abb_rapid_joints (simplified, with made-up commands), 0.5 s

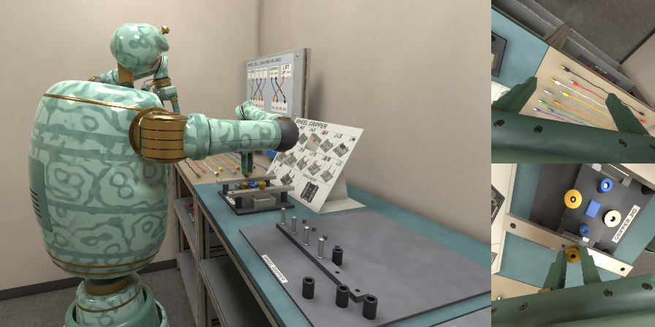R joints 98 16 -82 90 -134 120 106, 506 -32 92, 0 0 -100, -96 -29 0, 22. L joints 155 70 -107 128 157 -122 100, 378 299 273, 21 0 -98, -1 100 0, 110. Torso joints 255. Base. Camera -214 -864 388, 63 74 -24, 76 -65 0
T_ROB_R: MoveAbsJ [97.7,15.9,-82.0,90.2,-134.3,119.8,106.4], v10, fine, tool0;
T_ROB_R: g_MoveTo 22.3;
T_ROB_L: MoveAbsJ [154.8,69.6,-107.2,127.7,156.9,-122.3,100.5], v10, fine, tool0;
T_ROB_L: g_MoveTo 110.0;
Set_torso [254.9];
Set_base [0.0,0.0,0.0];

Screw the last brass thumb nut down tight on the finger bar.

T_ROB_R: MoveAbsJ [93.3,14.8,-75.4,90.1,-143.9,128.4,144.3], v60, fine, tool0;
T_ROB_R: g_MoveTo 0.3;
T_ROB_L: MoveAbsJ [155.2,69.5,-107.1,127.6,157.4,-122.6,100.7], v10, fine, tool0;
Set_torso [253.1];
Set_base [0.0,0.1,0.0];
